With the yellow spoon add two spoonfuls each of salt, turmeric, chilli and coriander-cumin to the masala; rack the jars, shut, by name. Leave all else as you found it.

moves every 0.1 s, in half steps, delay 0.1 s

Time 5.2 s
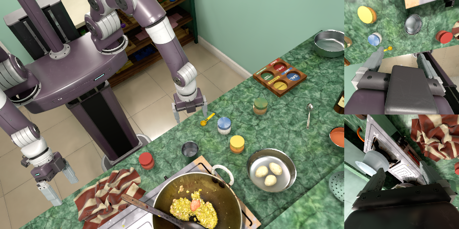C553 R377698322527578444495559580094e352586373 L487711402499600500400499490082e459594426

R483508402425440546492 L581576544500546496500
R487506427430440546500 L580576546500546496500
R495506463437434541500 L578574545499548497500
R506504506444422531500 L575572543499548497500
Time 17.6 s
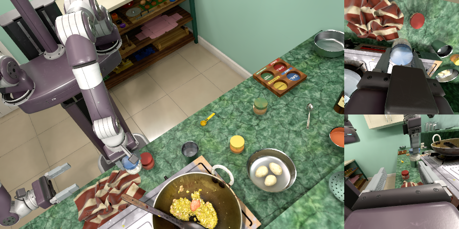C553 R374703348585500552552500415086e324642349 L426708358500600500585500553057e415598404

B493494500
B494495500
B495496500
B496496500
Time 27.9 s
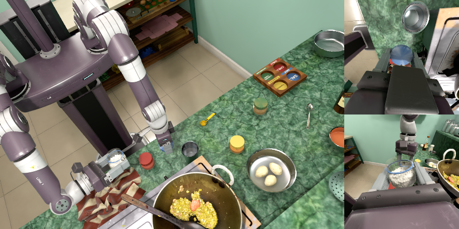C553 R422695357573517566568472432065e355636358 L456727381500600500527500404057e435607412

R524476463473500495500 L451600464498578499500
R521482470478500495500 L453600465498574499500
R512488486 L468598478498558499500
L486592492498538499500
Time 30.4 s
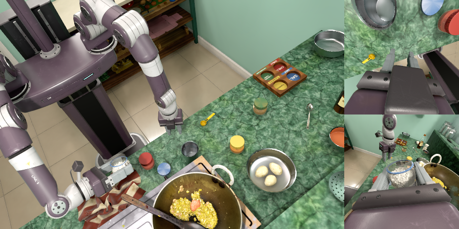C553 R428691349574526562567457439065e357632358 L467740410500600499401500510030e450616424

L592512573501552498500
L595512572501552498500
L595512572502552496500
L592512570502554496500
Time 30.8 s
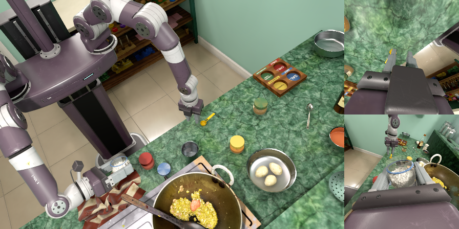C553 R428691349574527562567457439065e357632358 L485743423499600499410500543030e460619435

L583512565501552498500
L558520545501536498500
L528528524502518496500
L509518509
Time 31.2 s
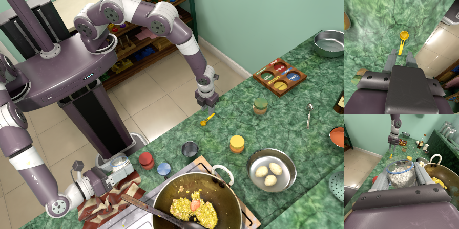C553 R428691349574527562567458439065e357632358 L500748436499600500429500570030e468628446

L499504502
hold
hold
L499498502
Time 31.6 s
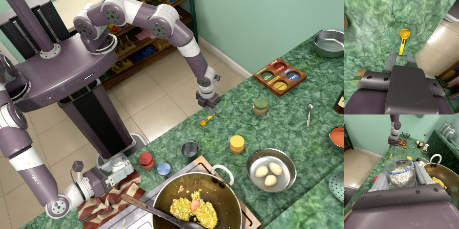C553 R428691349574526562567457439065e357632358 L500749436500600500429500570030e469629446

hold
hold
hold
L496496498
hold
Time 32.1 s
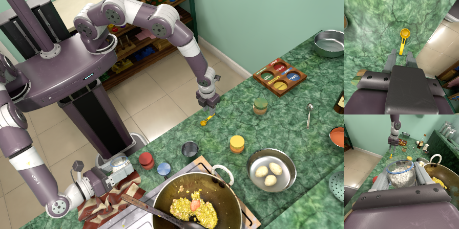C553 R428691349574527562567458439065e357632358 L500749436500600500429500570030e469629446

hold
hold
L494516499
L489536499500498500500
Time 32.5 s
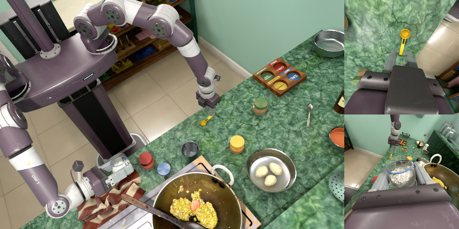C553 R428691349574527562567457439065e357632358 L500750435500600500429500570030e469631446

L489546499
L496546500
L497536501
L497524501
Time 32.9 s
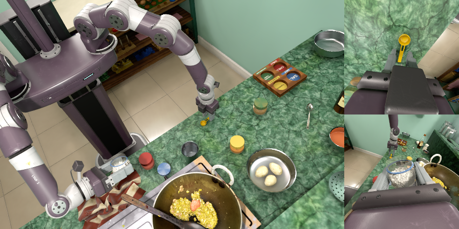C553 R428691349574527562567458439065e357632358 L499760435500600500428500570030e469640445

L497510501
hold
hold
L497498501500500500478
L497498501
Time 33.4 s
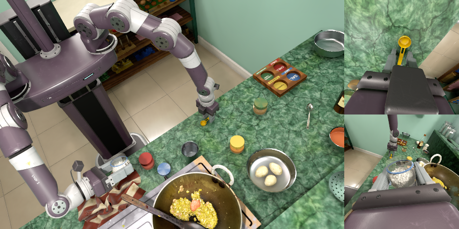C553 R428691349574527562567458439065e357632358 L499762435500600500428500570030e469642445

hold
L497496501500500500496
hold
hold
L497498501500500500504
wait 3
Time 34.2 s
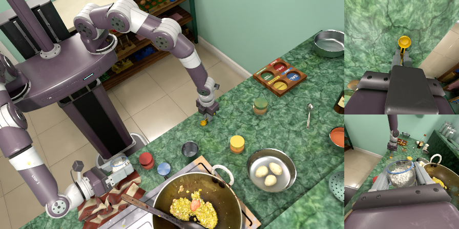C553 R428691349574527562567458439065e357632358 L499762435500600500428500570010e469642445

hold
L497472501
L490448497498496499500
L462448477500472500500
L430464457500448500500
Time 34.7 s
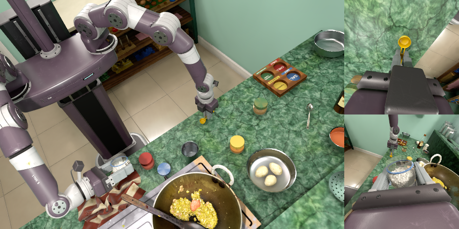C553 R428691349574527562567458439065e357632358 L496754433500600500422500563010e467633443

L411480442499436502500
L404492439499432502500
L402498438499432502500
L400498437499432502500
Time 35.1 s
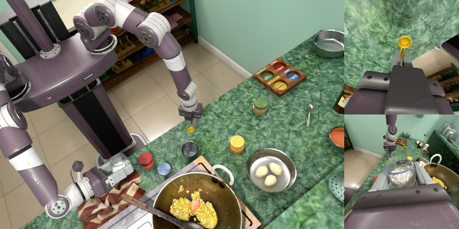C553 R428691349574526562567458439065e357632358 L476752420501600500402501518010e458627431

L399498438499434502500
L399500438497436501500
L400500437497436501500
L404504441499440502500
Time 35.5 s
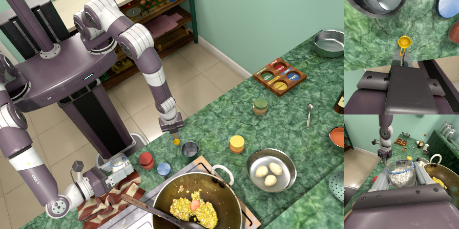C553 R428691349574526562567458439065e357632358 L455752406501600500405501469010e444626417

L426524455499454502500
L453546470499472502500
L478546486500486500500
L493534496498496499518
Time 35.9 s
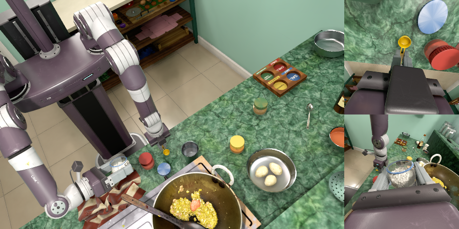C553 R428691349574526562567457439065e357632358 L444759398500600501415500447010e436633409

L497518501
hold
L499498502
hold
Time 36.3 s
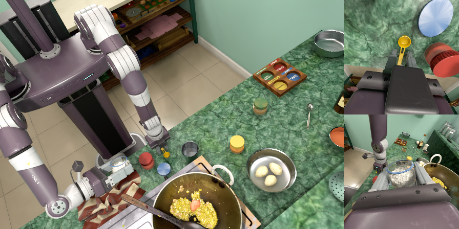C553 R428691349574526562567457439065e357632358 L444762398500600500415500447028e436635409

hold
hold
hold
hold
L501500503
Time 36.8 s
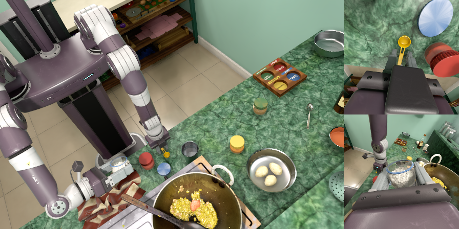C553 R428691349574526562567457439065e357632358 L444762398500600500415500447028e436635409

hold
hold
hold
L498474504498498499500
L498454504491498495500
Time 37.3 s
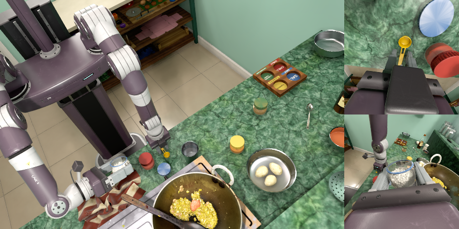C553 R428691349574526562567457439065e357632358 L444762398500600500415500447028e436636409

L496458507475500484500
L493470512456500472500
L492476514447500467500
L491478513446500469506
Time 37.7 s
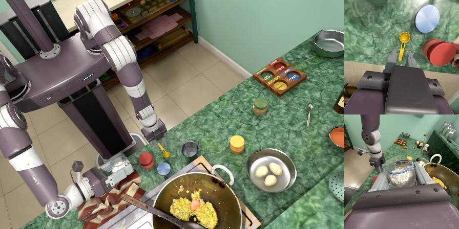C553 R428691349574526562567457439065e357632358 L443753400515596477416500446028e434629413

L491482513452500472500
L493484512459500475500
L496490507476500485500
hold
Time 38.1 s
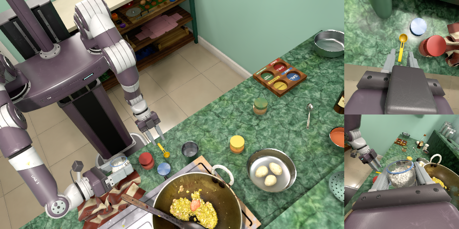C553 R428691349574526562567457439065e357632358 L442750402533579448416500446034e432638417

hold
hold
hold
hold
L500512500487500491500
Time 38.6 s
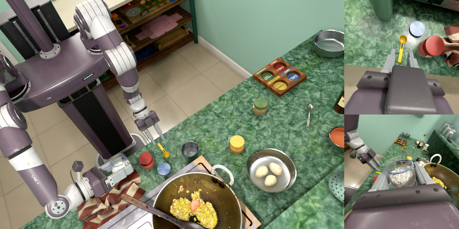C553 R428691349574526562567457439065e357632358 L442750402534578447416500446034e432638417

L499524497473500483500
L499528497468500480500
L499526497468500480500
L498522499475500484500
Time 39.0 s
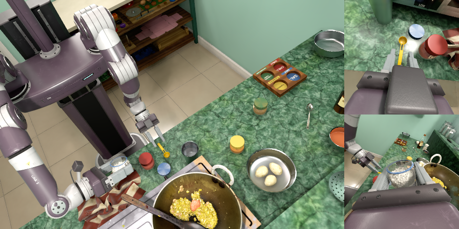C553 R428691349574527562567457439065e357632358 L442756401543560433416500446034e428656421

L497518501484500491500
L499516502491500495500
L499514502495500497500
hold
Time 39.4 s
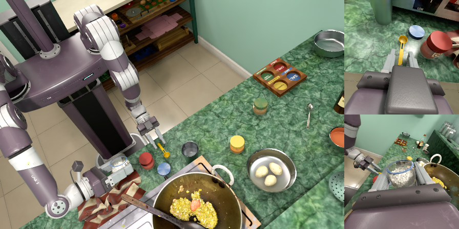C553 R428691349574526562567457439065e357632358 L442759401546552428416500446034e427664423

L499502502
L499502502500500500466
hold
hold
